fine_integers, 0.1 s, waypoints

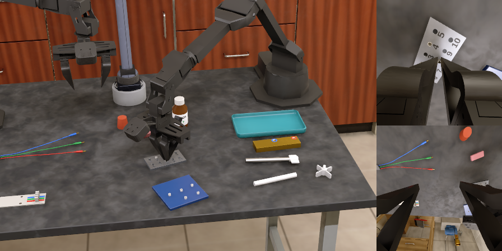R 269 -113 993, 1 -3 -100, -5 100 -3, 66. L 370 61 819, 0 -1 -100, 80 59 -1, 5. Camera 1692 -71 1690, -85 12 -51, 16 99 -3
26894,-11297,99339,-745,31346,-412,6600,37031,6143,81885,-14135,-28045,139,488

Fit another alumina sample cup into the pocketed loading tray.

26859,-11217,99267,-731,31323,-340,6600,37033,6110,81873,-14126,-28063,121,1688
